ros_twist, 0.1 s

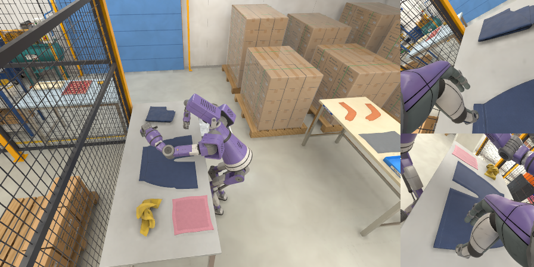R 407 -186 939, 1 0 -100, -15 99 0, 51, tips 15 15 124, 21 80 125, 4 82 125, -12 83 122. L 692 104 957, -1 0 -100, -80 60 1, 50, tips 15 -16 124, 21 -80 126, 4 -83 125, -12 -83 121. Base. Camera -188 1253 2262, 23 -70 -68, -95 -32 1

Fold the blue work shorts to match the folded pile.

right_twist: {linear: {x: -0.036, y: 0.006, z: -0.144}, angular: {x: 0.00, y: 0.00, z: 0.00}}
right_gripper: {position: 0.056}
right_thumb: {thumb_x: 0.000, thumb_y: 0.000, thumb_z: 0.000}
right_index: {index_x: 0.000, index_y: 0.000, index_z: 0.000}
right_middle: {middle_x: 0.000, middle_y: 0.000, middle_z: 0.000}
right_ring: {ring_x: 0.000, ring_y: 0.000, ring_z: 0.000}
left_twist: {linear: {x: 0.061, y: -0.028, z: -0.173}, angular: {x: 0.00, y: 0.00, z: 0.00}}
left_gripper: {position: 0.056}
left_thumb: {thumb_x: 0.000, thumb_y: 0.000, thumb_z: 0.000}
left_index: {index_x: 0.000, index_y: 0.000, index_z: 0.000}
left_middle: {middle_x: 0.000, middle_y: 0.000, middle_z: 0.000}
left_ring: {ring_x: 0.000, ring_y: 0.000, ring_z: 0.000}
cmd_vel: {linear: {x: 0.000, y: 0.000}, angular: {z: 0.00}}
